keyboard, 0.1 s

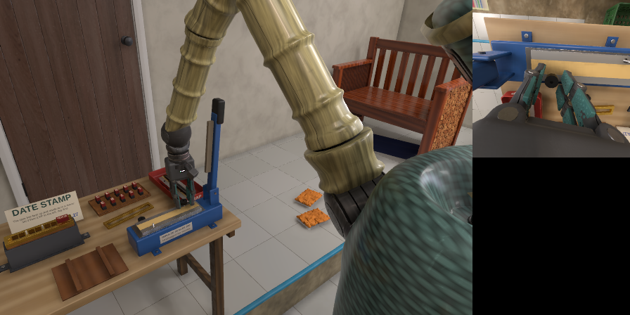R -168 599 868, 2 100 1, -91 2 -41, 32. Base. Camera 695, 0 46 89, 100 0 0

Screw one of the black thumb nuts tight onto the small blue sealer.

> q8
